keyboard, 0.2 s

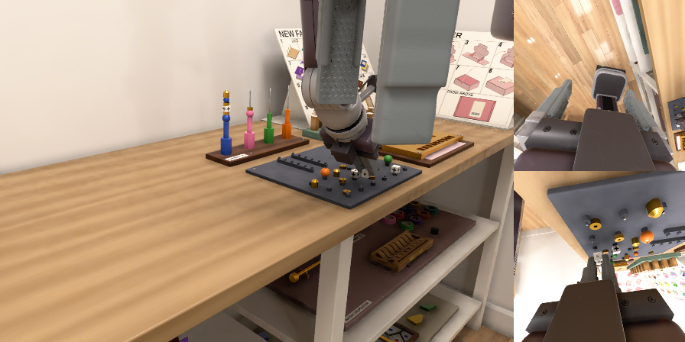R 209 260 787, 46 71 53, -76 0 65, 13. L 66 49 272, 0 100 0, -15 0 99, 94. Base. Camera 303, 1 33 94, 100 -3 0

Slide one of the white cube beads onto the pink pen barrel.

R> a2 r16 w3 k2 e5 j1 x4
